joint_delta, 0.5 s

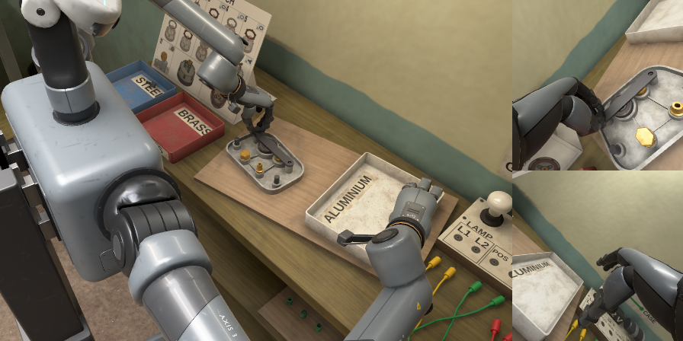R joints -17 86 -2 113 -56 10 128, 540 -288 196, 49 19 -85, 73 45 52, 96, tips 17 -13 122, 29 106 123, 6 107 125, -18 107 121. L joints 95 78 -113 117 -129 41 -103, 510 198 72, 0 1 -100, -100 8 0, 10, tips 17 -33 123, 25 -59 124, 6 -59 124, -13 -41 58. Torso joints 765. Camera -60 -655 969, 39 58 -72, 84 -54 2

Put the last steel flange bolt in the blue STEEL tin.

R501499498500499500499500t500500500i500500500m500500500r500500500 L465369581453549834883490t501486496i500506498m500507497r500499499 T501
